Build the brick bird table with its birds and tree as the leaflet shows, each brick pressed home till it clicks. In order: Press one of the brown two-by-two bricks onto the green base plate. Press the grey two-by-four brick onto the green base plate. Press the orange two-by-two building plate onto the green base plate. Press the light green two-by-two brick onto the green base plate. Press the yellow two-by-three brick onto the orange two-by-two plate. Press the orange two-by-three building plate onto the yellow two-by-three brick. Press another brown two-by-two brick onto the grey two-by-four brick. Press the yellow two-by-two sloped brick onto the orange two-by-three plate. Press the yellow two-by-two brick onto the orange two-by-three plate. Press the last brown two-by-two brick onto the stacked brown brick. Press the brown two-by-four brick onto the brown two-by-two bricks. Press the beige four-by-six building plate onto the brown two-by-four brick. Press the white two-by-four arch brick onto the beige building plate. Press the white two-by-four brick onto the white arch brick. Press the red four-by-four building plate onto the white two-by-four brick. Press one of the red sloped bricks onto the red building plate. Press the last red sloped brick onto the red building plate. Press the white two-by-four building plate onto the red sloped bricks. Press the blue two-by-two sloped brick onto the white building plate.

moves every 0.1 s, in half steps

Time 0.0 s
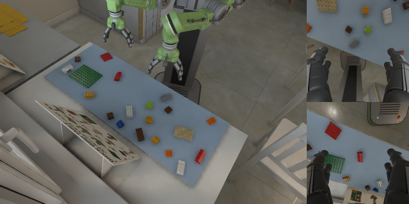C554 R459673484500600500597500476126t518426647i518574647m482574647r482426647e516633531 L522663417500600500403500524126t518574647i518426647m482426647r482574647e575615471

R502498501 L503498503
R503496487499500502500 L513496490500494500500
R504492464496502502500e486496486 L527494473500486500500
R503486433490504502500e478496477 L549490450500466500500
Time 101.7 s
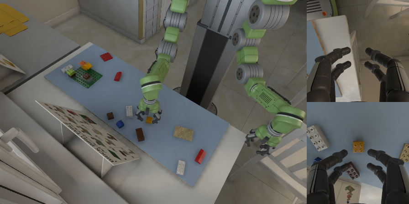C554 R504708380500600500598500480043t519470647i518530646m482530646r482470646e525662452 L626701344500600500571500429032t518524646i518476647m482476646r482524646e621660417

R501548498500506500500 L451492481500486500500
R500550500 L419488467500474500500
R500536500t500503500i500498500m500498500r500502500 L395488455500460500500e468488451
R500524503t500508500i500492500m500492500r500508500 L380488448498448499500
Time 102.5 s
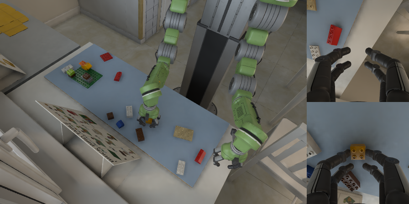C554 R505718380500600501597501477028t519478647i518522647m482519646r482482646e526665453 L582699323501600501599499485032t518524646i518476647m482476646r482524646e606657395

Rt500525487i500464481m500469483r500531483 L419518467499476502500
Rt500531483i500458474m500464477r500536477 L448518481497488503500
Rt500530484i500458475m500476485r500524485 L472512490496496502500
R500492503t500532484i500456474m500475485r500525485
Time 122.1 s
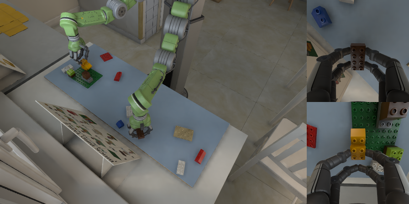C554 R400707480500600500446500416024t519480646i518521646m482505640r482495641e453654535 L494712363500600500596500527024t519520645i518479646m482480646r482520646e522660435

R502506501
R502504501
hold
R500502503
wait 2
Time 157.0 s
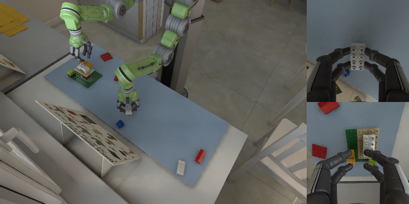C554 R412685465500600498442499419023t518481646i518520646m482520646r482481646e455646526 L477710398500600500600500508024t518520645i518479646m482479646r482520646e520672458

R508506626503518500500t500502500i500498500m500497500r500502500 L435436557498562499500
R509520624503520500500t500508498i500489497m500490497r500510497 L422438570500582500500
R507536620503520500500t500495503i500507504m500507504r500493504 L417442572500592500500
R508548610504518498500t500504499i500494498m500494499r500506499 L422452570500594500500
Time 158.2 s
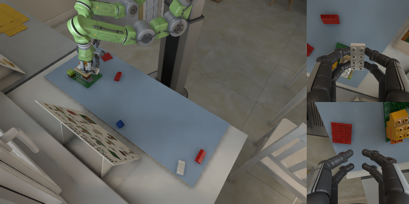C554 R414701506500600500426500432018t518483646i518517647m482517646r482483646e470661554 L426684441501600501470501405024t518519645i518479646m482479646r482520646e493645468

L419494573500558503500
L435500557500530503500
L458506538
L479506519
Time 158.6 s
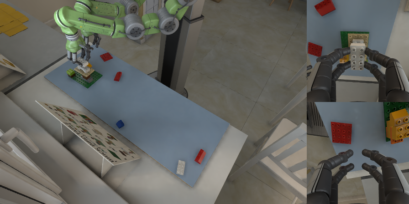C554 R414701506500600500426500432018t518483646i518517647m482517646r482483646e470661554 L411684453501600501444502417024t518519645i518479646m482479646r482520646e482641472

L495504506
hold
L503500500
hold
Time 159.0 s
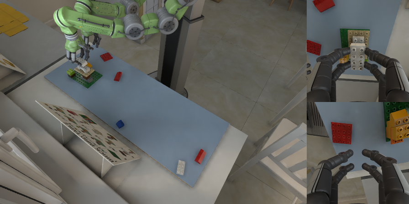C554 R414701506500600500426500432018t518483646i518517647m482517646r482483646e470661554 L410685454500600501444501417024t518519645i518479646m482479646r482520646e482642472

hold
hold
R503498500 L504500498
R503498497
L504500498
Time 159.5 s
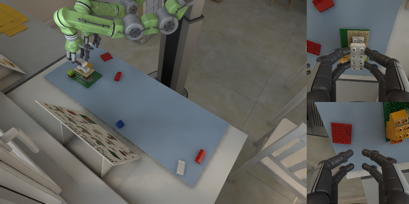C554 R414701505500600500426500432018t518483646i518517647m482517646r482483646e470661554 L410685454500600501445501417024t518519645i518479646m482479646r482520646e482642472

hold
L503498500
hold
L506504499
L511516496498502499500
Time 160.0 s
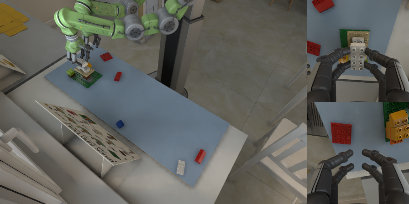C554 R414701505500600500426500432018t518483646i518517647m482517646r482483646e470661554 L411686453500600501445501417024t518519645i518479646m482479646r482520646e482642472

L512520495
L508516496
L504510498
L503506500
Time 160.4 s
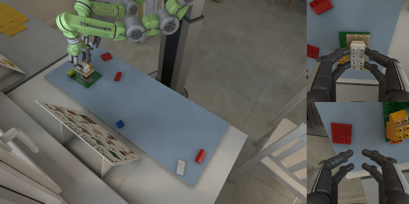C554 R414701505500600500426500432018t518483646i518517647m482517646r482483646e470661554 L412690453501600501444501417024t518519645i518479646m482479646r482520646e483645472

L502502501
L502504501
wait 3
Lt500472486i500543474m500543474r500459476
hold
hold
L503508500
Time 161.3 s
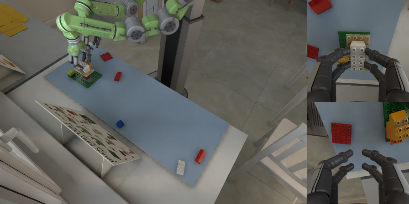C554 R414701505500600500426500432018t518483646i518517647m482517646r482483646e469661554 L412690453501600501444501417024t519520645i518479646m482479646r482520646e483645472

L503516500
L503524500
L503530500
L503534500t500471485i500541476m500542476r500458475
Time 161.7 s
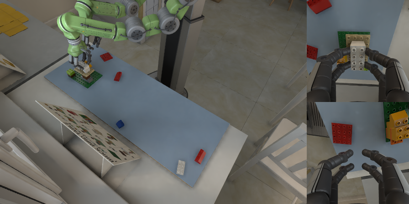C554 R415700506500600500426500432018t518483646i518517647m482517646r482483646e469661554 L412691453500600500444500417024t519520645i518479646m482479646r482520646e483646472

L503534500
hold
hold
R499496523500506500500e511492515 L503518500e504516501
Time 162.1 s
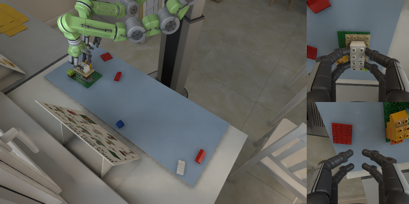C554 R415700506500600500426500432018t518483646i518517647m482517646r482483646e469661554 L411692453500600500444500417024t519519645i518479645m482479646r482519645e483646472

R501492550500512500500 L504506501t500478490i500533485m500533484r500467484
R502498567500516500500 L504502501t500492497i500512496m500513496r500488496
R504508571500518500500e515506520 L504500501t500501500i500500501m500500501r500500501e500490500
R506514552501512498500 L504500501t500501500i500499500m500499500r500501500
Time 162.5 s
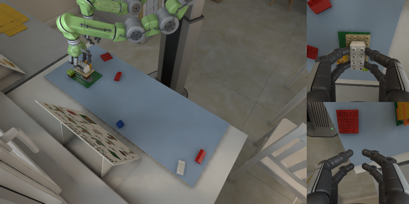C554 R415701520500600500419500442018t518483647i518517647m482517646r482483646e474662561 L411691453501600501444501417028t519521645i518477646m482477647r482521646e483646472

R506514528500506500500 Lt500501500i500499500m500499500r500501500
R504510511 L503500500t500501499i500499499m500499499r500501499
Lt500505500i500496500m500495500r500506500
L503490500t500507501i500494500m500494500r500507500
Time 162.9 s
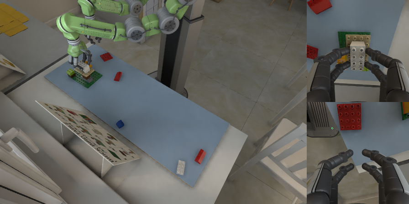C554 R415703522500600499418500443018t518483647i518517647m482517646r482483646e476663563 L412691453501600501444501417034t519525645i518474646m482474646r482525646e484646472

L503480500
L502466501t500503501i500498501m500498501
L507456498500498500500t500503501i500497501m500497501r500504501
L532464477500490500500t500509500i500492500m500492500r500508500
